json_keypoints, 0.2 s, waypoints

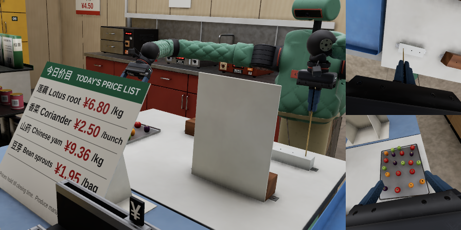R 765 -647 178, 70 -5 -71, -8 -100 0, 110. L 757 103 216, -2 3 -100, -17 -99 -2, 3. Base. Camera 1923 207 476, -84 -46 -28, -49 87 5
{"right": {"points": [680.4, -640.4, 262.9, 769.9, -582.0, 178.1, 759.9, -711.6, 177.8]}, "left": {"points": [759.6, 99.1, 335.9, 755.2, 91.3, 215.7, 759.0, 113.7, 216.2]}, "base": [0.0, 0.0, 0.000]}

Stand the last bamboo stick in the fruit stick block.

{"right": {"points": [680.3, -640.5, 263.0, 769.8, -582.1, 178.1, 759.8, -711.7, 177.9]}, "left": {"points": [760.4, 99.4, 345.4, 756.4, 93.0, 225.2, 759.8, 112.7, 225.7]}, "base": [0.1, 0.0, 0.000]}
